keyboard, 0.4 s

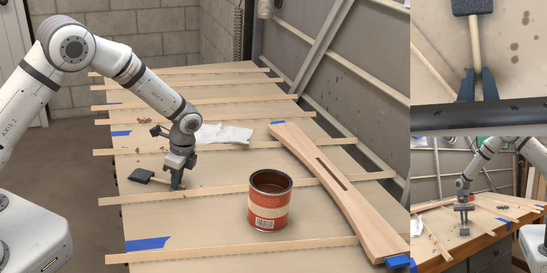R -85 726 998, -15 99 6, 38 0 92, 10. Camera 1660, 0 50 87, 100 0 0

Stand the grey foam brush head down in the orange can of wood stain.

> d5 r31 s2 k1 l3 x10
